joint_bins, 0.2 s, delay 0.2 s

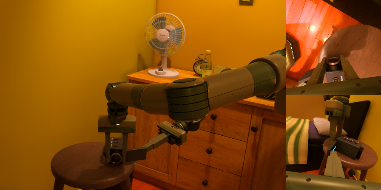R joints 67 -18 -114 76 -31 -19 -72, 434 483 674, 12 96 -26, 99 -12 1, 0. L joints 34 86 -47 101 -94 75 -26, 455 612 668, 4 -3 -100, 64 77 0, 45. Torso joints 519. Camera -345 1292 1256, 67 -67 -31, -69 -72 5

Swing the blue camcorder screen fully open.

128 127 127 128 129 127 128 0 128 128 128 128 128 128 128 79 128
